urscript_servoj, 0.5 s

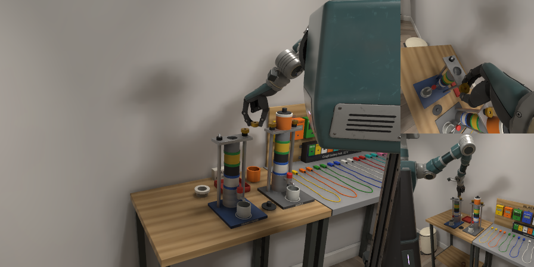R joints 42 139 -87 140 -141 16 -112, 222 -444 330, -1 0 -100, 94 -33 -1, 20, tips 16 26 124, 24 62 126, 7 60 125, -10 43 56, -22 42 51. Torso joints 856. Base. Camera 169 578 595, 22 -93 -29, -97 -23 -1
servoj([0.7365, 2.4210, -1.5150, 2.4387, -2.4578, 0.2782, -1.9543])
rq_move(202)
set_thumb([0.016, 0.026, 0.124])
set_index([0.024, 0.062, 0.126])
set_middle([0.007, 0.060, 0.125])
set_ring([-0.010, 0.043, 0.056])
set_little([-0.022, 0.042, 0.051])
set_torso([0.856])
set_base([0.000, 0.000, 0.0000])

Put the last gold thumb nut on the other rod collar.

servoj([0.2619, 2.4532, -1.0467, 2.3558, -2.2374, -0.0368, -2.0952])
rq_move(242)
set_thumb([0.019, 0.053, 0.114])
set_index([0.021, 0.046, 0.120])
set_middle([0.005, 0.049, 0.120])
set_ring([-0.010, 0.042, 0.056])
set_torso([0.857])
